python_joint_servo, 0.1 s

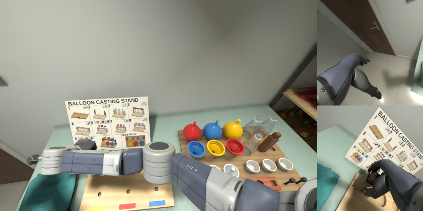R joints -45 64 -61 38 16 -81 85, 440 274 939, -2 0 -100, 100 -4 -2, 51, tips 15 14 124, 24 79 125, 6 79 125, -10 41 65, -22 40 57. L joints 50 95 64 84 -54 -107 -68, 162 684 1245, 0 -1 -100, -60 -80 0, 96, tips 15 12 123, 21 -106 124, 4 -106 125, -13 -107 122, -28 -104 102. Torso joints 682. Base. Camera 114 -7 1546, 71 -10 -70, -13 -99 0
right.servo_j([-0.787, 1.111, -1.062, 0.669, 0.271, -1.410, 1.483])
right.gripper.move(0.051)
right.move_thumb(0.015, 0.014, 0.124)
right.move_index(0.024, 0.079, 0.125)
right.move_middle(0.006, 0.079, 0.125)
right.move_ring(-0.010, 0.041, 0.065)
right.move_little(-0.022, 0.040, 0.057)
left.servo_j([0.872, 1.662, 1.113, 1.472, -0.949, -1.870, -1.190])
left.gripper.move(0.096)
left.move_thumb(0.015, 0.012, 0.123)
left.move_index(0.021, -0.106, 0.124)
left.move_middle(0.004, -0.106, 0.125)
left.move_ring(-0.013, -0.107, 0.122)
left.move_little(-0.028, -0.104, 0.102)
torso.move(0.682)
base.move(0.000, 0.000, 0.000)

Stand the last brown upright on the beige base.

right.servo_j([-0.773, 1.133, -1.050, 0.707, 0.276, -1.455, 1.464])
right.move_index(0.024, 0.080, 0.125)
right.move_middle(0.006, 0.080, 0.125)
right.move_ring(-0.010, 0.040, 0.065)
right.move_little(-0.022, 0.040, 0.059)
